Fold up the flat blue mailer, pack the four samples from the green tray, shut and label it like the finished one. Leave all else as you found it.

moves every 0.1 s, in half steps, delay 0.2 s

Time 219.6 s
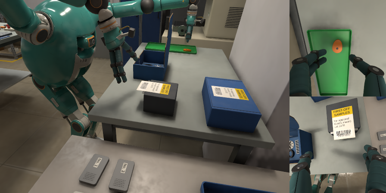C533 R488565403540591504472516405126t500425646i512574647m488574647e393492393 L577579556501600500474500404056t500537646i512464647m488463647e506532579

hold
hold
L503522503
L505544503
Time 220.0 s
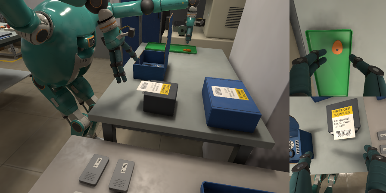C533 R488565403540591504472516405126t500425646i512574647m488574647e393492393 L577579556502600500474500404056t500537646i512464647m488463647e506532579

L505554503
L504552502
L502542499
L500528500
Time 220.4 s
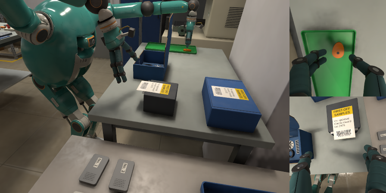C533 R488565403540591504472516405126t500425646i512574647m488574647e393492393 L578588556502600500474500404056t500537646i512464647m488463647e506538580

L500514500
hold
hold
hold
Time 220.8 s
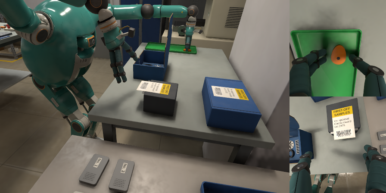C533 R488565403540591504472516405126t500425646i512574647m488574647e393492393 L578594556502600500474500404056t500537646i512464647m488463647e506539580

Lt500492500i500508500m500508500
Lt500488500i500512500m500512500
Lt500488500i500512500m500512500
Lt500487500i500512500m500512500
Lt500497500i500501500m500502500
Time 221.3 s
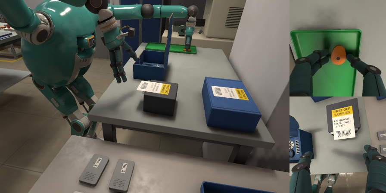C533 R488565403540591504472516405126t500425646i512574647m488574647e393492393 L578594556502600500474500404037t500527646i512474647m488473647e506539580

Lt500496498i500501499m500503499
Lt500494497i500503498m500505498
hold
Lt500492498i500506499m500507498
hold
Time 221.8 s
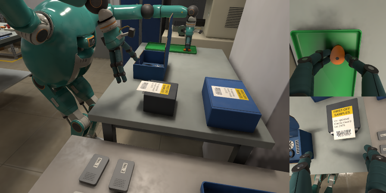C533 R488565403540591504472516405126t500425646i512574647m488574647e393492393 L578594556502600500474500404034t500526645i512475646m488474647e506539580

Li500505499
hold
hold
L500502500
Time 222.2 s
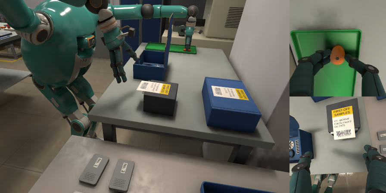C533 R488565403540591504472516405126t500425646i512574647m488574647e393492393 L578594556502600500474500404033t500526645i512476646m488474647e506539580

L500504500t500493498i500504499
L500504500
L500504500t500494499m500506499
hold
L500500500
L500480500
L500450500
L496414498i500503499
L489398493
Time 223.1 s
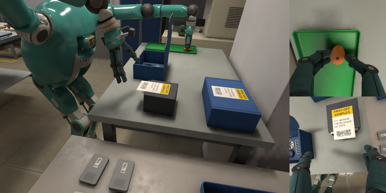C533 R488565403540591504472516405126t500425646i512574647m488574647e393492393 L578589556502600500474500404034t500526646i512476646m488474647e506537580

L468418480499500498500
L443448464
L425468455500498497500
L411482444499498496500
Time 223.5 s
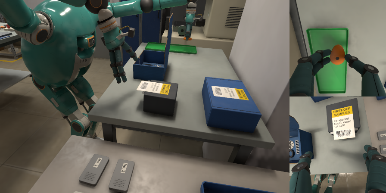C533 R488565403540591504472516405126t500425646i512574647m488574647e393492393 L571571552503600499474500404034t500526646i512476646m488474647e504529585

L400492434497498497500
L396496432497498497500e485494535
L396496432497498497500e486488521
L395496431497500497500
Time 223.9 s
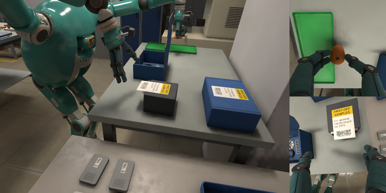C533 R488565403540591504472516405126t500425646i512574647m488574647e393492393 L551568539507600499475501403034t500526646i512476646m488474647e500528595

L395498431497500497500
L398496431497498497500
L406496422497498497500
L421496409497498497500
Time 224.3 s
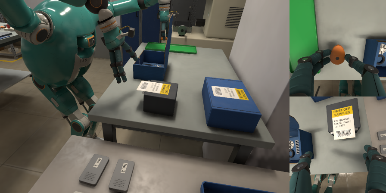C533 R488565403540591504472516405126t500425646i512574647m488574647e393492393 L528567524511599498476501403034t500526646i512476646m488474647e500526595

L444500396497498497500
L465502384e527492393
L478502381497500497500
L483502380498500494500
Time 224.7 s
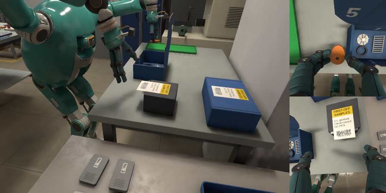C533 R488565403540591504472516405126t500425646i512574647m488574647e393492393 L514567501514599497477500403034t500526646i512476646m488474647e506526576

L484504379499498496500
L484504379499498496500
L489520391
L500550410497500497500
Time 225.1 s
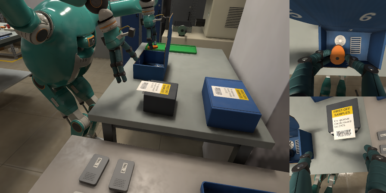C533 R488565403540591504472516405126t500425646i512574647m488574647e393491393 L511567474517599497478501402034t500526646i512476646m488474647e506525549

L508574440497500497500
L510586471
L509580492
L506562501
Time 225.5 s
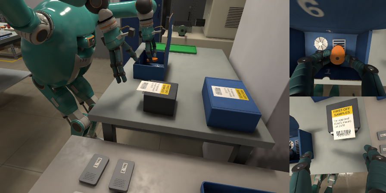C533 R488565403540591504472516405126t500425646i512574647m488574647e393492393 L511582460518598497479501402034t500526646i512476646m488474647e504532537

L501538502
L501518502
hold
hold
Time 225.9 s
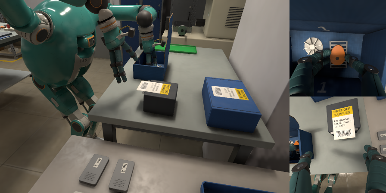C533 R488565403540591504472516405126t500425646i512574647m488574647e393492393 L512591460519598496478500402033t500526646i512476646m488474647e505537537

R500494500500496500500t500508500i500492500m500492500 Lt500497499i500501500m500503499
R501486502498492501500t500512500i500488500m500488500e497512490 L500496500t500499500i500500501m500501500
R501480502498488501500t500510499i500489499m500489499e496514488 L498466504t500501500i500498500m500499500
R500478500498486501500t500508499i500489499m500490499e497512490 L494432512499502498500t500503500i500497500m500497500
